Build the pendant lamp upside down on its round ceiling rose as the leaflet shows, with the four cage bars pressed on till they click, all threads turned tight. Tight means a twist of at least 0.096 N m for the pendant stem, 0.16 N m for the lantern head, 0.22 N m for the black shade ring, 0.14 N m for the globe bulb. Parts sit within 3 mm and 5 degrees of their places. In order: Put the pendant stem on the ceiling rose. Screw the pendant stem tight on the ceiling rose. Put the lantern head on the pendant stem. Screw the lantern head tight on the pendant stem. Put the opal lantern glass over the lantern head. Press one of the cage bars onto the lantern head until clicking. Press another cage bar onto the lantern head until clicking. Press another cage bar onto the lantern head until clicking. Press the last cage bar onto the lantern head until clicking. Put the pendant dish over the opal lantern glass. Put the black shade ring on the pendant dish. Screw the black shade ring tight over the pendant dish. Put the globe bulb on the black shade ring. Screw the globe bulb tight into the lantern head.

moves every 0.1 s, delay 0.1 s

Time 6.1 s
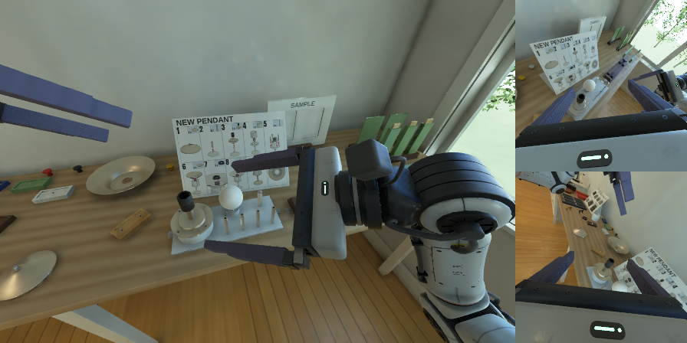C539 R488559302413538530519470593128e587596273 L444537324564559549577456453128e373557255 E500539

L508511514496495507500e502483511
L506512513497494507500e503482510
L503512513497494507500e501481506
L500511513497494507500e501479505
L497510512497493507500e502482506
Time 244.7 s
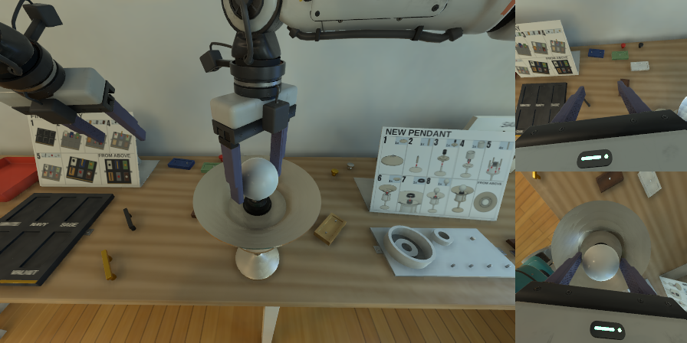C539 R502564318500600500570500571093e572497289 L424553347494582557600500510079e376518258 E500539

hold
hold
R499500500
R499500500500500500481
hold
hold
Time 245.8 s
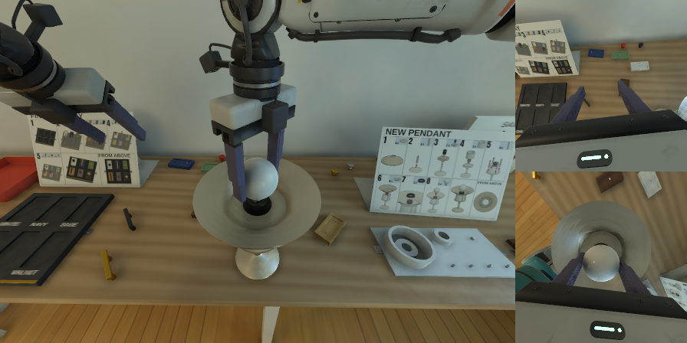C539 R502564318500600500571500570078e572497289 L424553347494582557600500510079e376518258 E500539

R500506500500539500500
R500506500500548500500
R500506500499550500500e494488491
R500506500499550500500
R499506500500550500500
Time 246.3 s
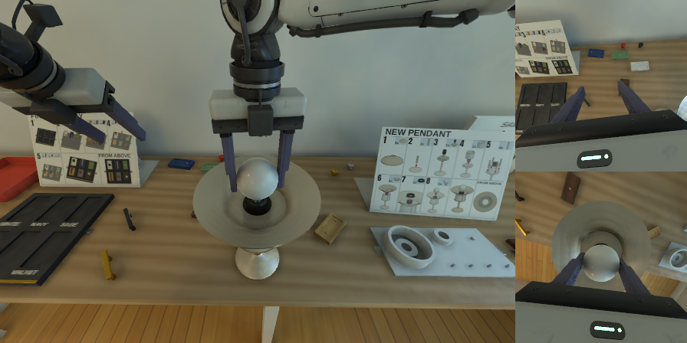C539 R502564318500600500600500493078e569491285 L424553347494582557599500510079e376518258 E500539

R500506500500550500500
R500506500500549500500
R500506500500549500500
R500506500500550500500
R500506500500550500500e489487488
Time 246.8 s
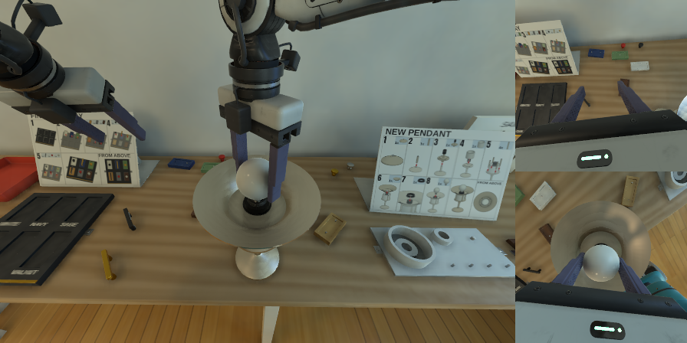C539 R502564318500600500554500416078e565485280 L424553347494582557600500510079e376517258 E500539

R500506500500546500500e488488488
R500506500500529500500e492493493
R500506500500511500500
hold
hold
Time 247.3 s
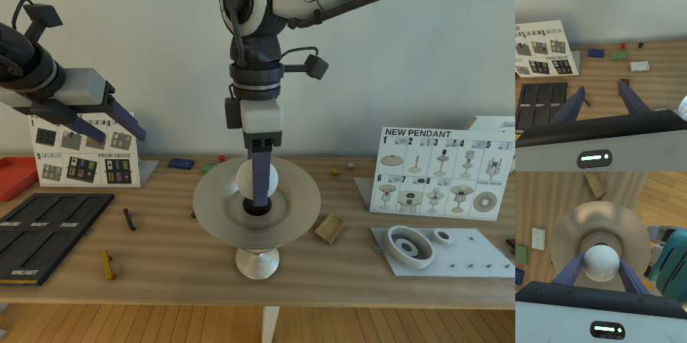C539 R502565318500600500513500401078e562481276 L424553347494582557600500510079e376518258 E500539

R500503500
R500500500500501500522
hold
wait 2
R500497501500498500500
R500482501500483500500
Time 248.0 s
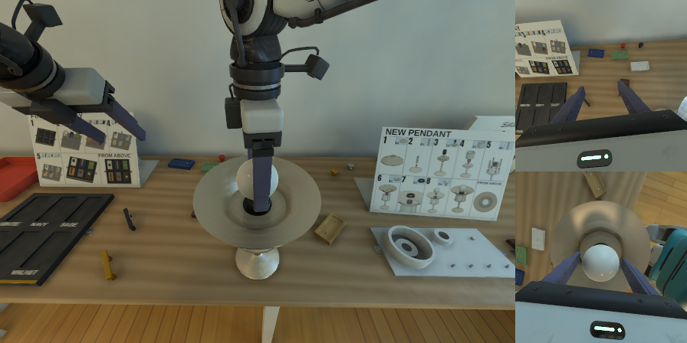C539 R502565317500600500512500401100e562481276 L424553347494582557599500510079e376518258 E500539

R500467500500468500500
R500460499500462500500
R501461500500461499500
R507467503501465499500
R516477507503470499500
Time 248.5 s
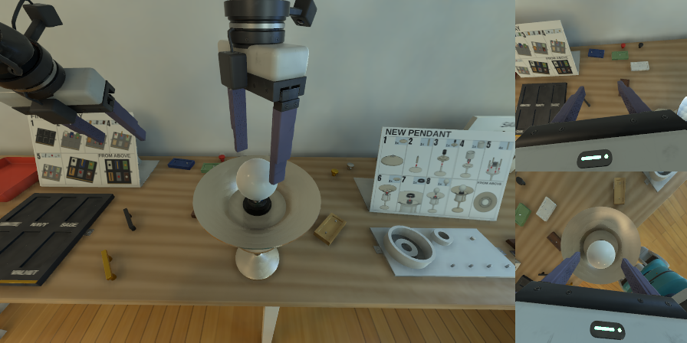C539 R502548318500600500562500422100e565482276 L424553347494582557600500510079e376518258 E500539

R531491512507479498500
R543503516510487498500
R549508518510490498500e542500487
R549508518510490497500
R548507518511491497500
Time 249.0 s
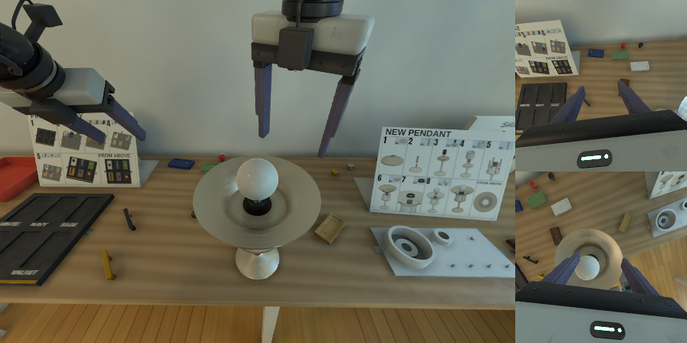C539 R520544325501599514587506451100e581482273 L424553347494582557600500510079e376518258 E500539

R548508518511491497500
R548508518510491496500
R548508518510491495500
R548507518510491495500
R548507518511491495500e534516481
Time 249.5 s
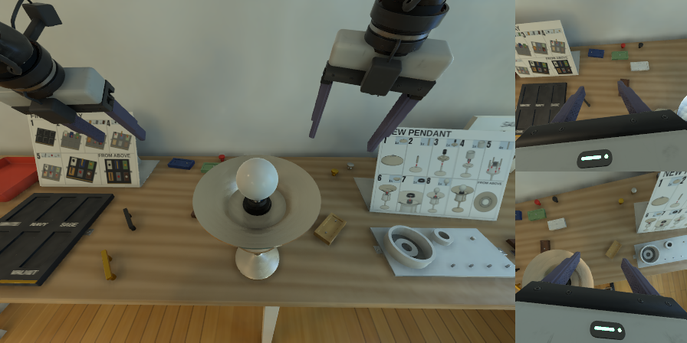C539 R546548335503594534595508469100e603488265 L424553347495582557600500510079e376518258 E500539

R548507518511491494500e534522483
R548506517510492494500e535530486
R548507518510492494500
R545507517510493494500
R528504509506496496500
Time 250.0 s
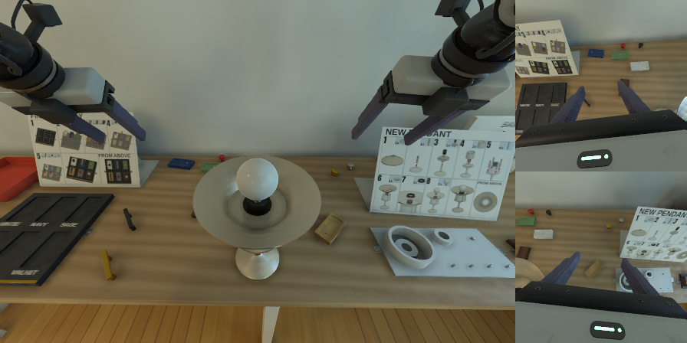C539 R573552345504585552599503487100e623502256 L424553347494582557600500510079e376518258 E500539

R509501502e505509498
hold
hold
hold
R500500500
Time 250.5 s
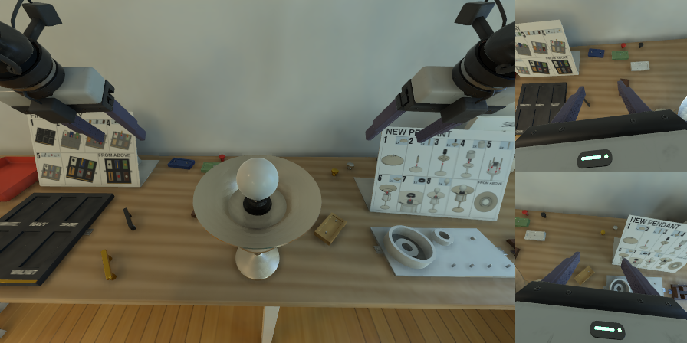C539 R580553347505582557600500491100e627507254 L424553347494582557600500510079e376517258 E500539

hold
hold
hold
hold
hold
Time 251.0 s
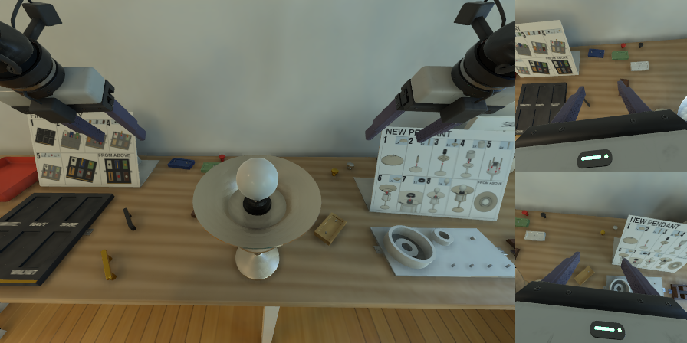C539 R580553347505582557600500490100e627507254 L424553347494582557600500510079e376517258 E500539

hold
hold
hold
hold
hold
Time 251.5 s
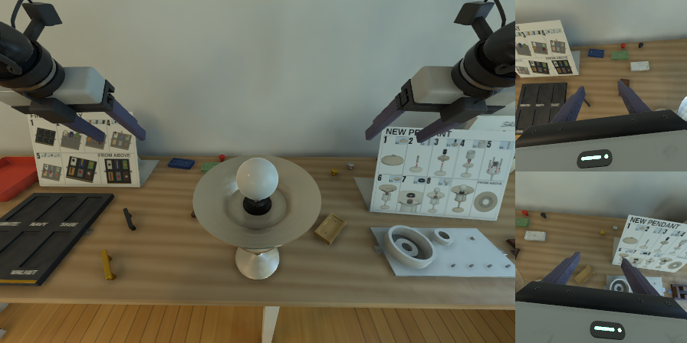C539 R580553347505582557600500490100e627507254 L424553347494582557600500510079e376517258 E500539

done
